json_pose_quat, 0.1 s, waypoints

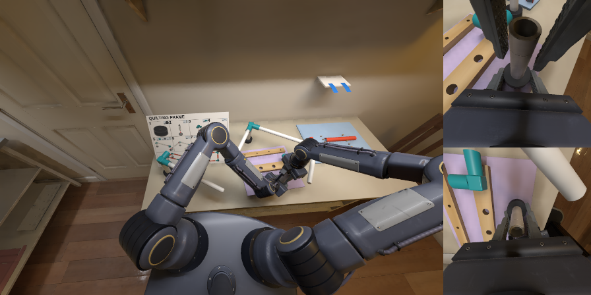R 398 -277 99, 0 0 -100, -91 -41 0, 38. L 396 -275 27, 49 -58 -65, -76 -64 0, 54. Base. Camera 46 6 774, 58 7 -81, 11 -99 0
{"right": {"position": [0.398, -0.277, 0.099], "rotation": [0.002, 0.838, -0.545, 0.001], "gripper": 0.038}, "left": {"position": [0.396, -0.275, 0.027], "rotation": [0.175, 0.822, -0.383, 0.382], "gripper": 0.054}, "base": [0.000, 0.000, 0.000]}

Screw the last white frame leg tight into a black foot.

{"right": {"position": [0.399, -0.277, 0.098], "rotation": [0.004, 0.943, -0.334, -0.003]}, "left": {"rotation": [0.176, 0.825, -0.378, 0.381], "gripper": 0.044}, "base": [0.000, 0.000, -0.001]}
